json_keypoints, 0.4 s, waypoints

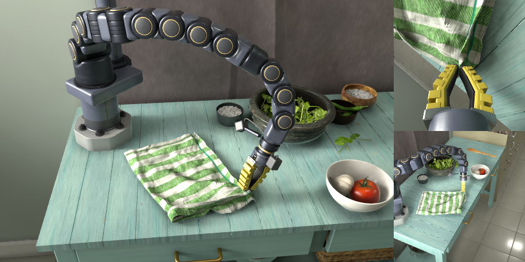R 470 48 52, -15 -42 -90, 33 83 -44, 0. Camera 792 -528 669, -52 62 -58, 77 64 0
{"arm": {"points": [488.6, 97.6, 160.0, 466.7, 39.3, 56.9, 473.3, 56.0, 48.0]}}

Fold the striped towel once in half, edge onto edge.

{"arm": {"points": [497.8, 102.7, 143.6, 475.0, 40.8, 42.8, 481.5, 57.3, 33.3]}}
